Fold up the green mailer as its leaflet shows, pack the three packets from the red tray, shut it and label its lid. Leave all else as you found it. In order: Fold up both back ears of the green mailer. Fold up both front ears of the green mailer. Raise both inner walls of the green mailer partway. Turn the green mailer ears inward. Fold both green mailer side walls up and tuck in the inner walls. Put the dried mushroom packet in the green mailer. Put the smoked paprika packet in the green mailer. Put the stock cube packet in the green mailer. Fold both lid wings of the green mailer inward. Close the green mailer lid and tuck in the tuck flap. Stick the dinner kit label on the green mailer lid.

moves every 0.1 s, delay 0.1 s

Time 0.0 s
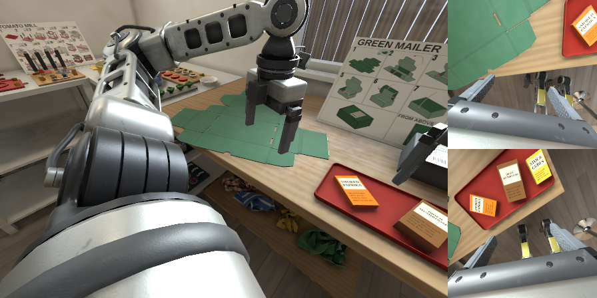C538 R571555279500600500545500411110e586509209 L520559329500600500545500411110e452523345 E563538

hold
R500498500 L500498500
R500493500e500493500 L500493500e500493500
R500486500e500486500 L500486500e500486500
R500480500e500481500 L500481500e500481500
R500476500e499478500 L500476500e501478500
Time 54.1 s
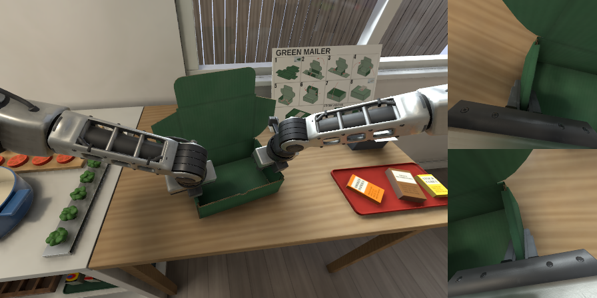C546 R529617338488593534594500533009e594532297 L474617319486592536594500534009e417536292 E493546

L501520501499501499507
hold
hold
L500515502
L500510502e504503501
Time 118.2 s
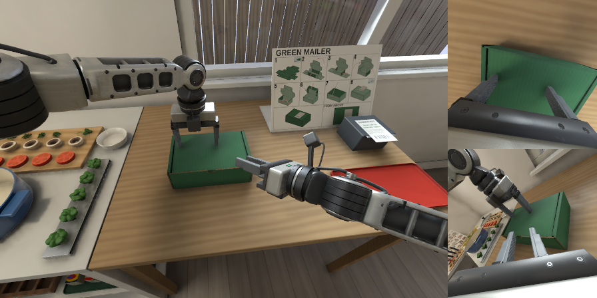C546 R515585320432527568570552549030e616570248 L480596346500600500600500509067e430528295 E493546

R558490520495519515500 L527480519500499500467
R559494524496518515500 L528480519500499500500
R560498526497518515500 L520486512
R561500527497518514500
R561500528497518514500
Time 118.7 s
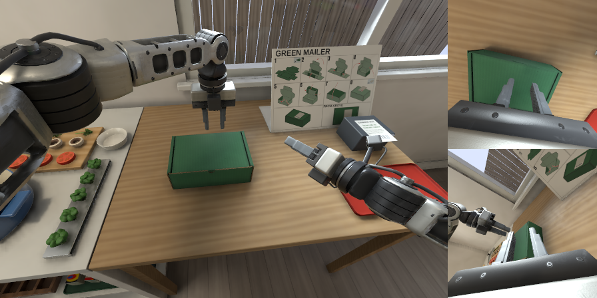C546 R547582333452517586564574521030e618567229 L490589353500600500599500511034e447528296 E493546

R561500528498518514500 L499500501
R562502524497516514500
R562504520496514514500
R562505514496512514500
R562508507496509514500
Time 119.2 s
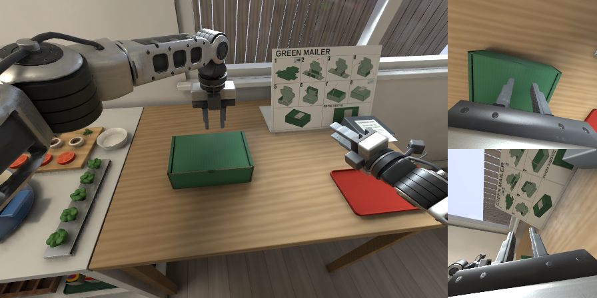C546 R581584345473514595545589500030e616569223 L490589353500600500599500511034e447528296 E493546

R561510501496505515500
R560512496496502515500e511476497
R559512493496501514500e510477500
R558513492496501514500
R557514494496501515500
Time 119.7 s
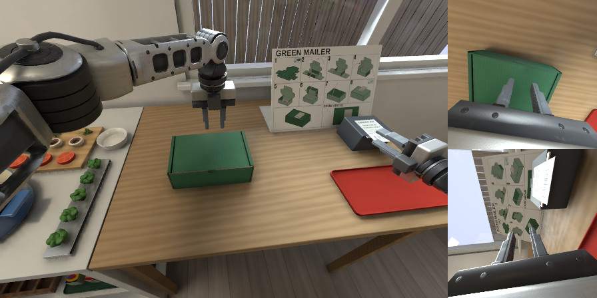C546 R614590343474514596518598490030e622556223 L490588353500600500599500511034e447528296 E493546

R555516497496501515500
R539520505498501510500
R519523514499500505500
R506517514499500502500
hold
